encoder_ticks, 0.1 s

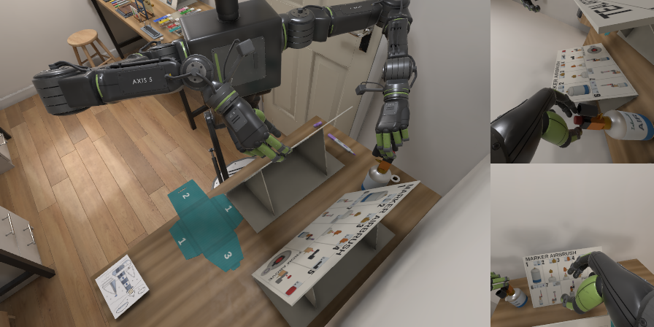R joints 119 43 -96 120 75 -54 107, 460 -14 382, 5 63 -77, 100 -8 0, 40, tips 15 19 124, 24 74 125, 6 74 125, -10 40 66, -21 39 60. L joints 87 89 -93 123 72 -27 -23, 475 324 213, 56 15 -81, -52 83 -21, 26, tips 15 -26 124, 24 -68 125, 6 -68 125, -10 -41 63, -22 -40 57. Torso joints 434. Base. Camera 814 -165 825, -59 11 -80, 30 95 -9
3401,2540,951,3417,2906,1434,3267,40,15,19,124,24,74,125,6,74,125,-10,40,66,-21,39,60,3036,3057,984,3444,2871,1741,1783,26,15,-26,124,24,-68,125,6,-68,125,-10,-41,63,-22,-40,57,434,0,0,2048

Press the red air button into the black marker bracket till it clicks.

3400,2540,951,3417,2906,1434,3267,40,15,20,124,24,75,125,6,75,125,-10,40,66,-21,39,59,3042,3055,990,3438,2900,1728,1765,26,15,-26,124,24,-68,125,6,-68,125,-10,-41,65,-21,-39,58,434,0,0,2048
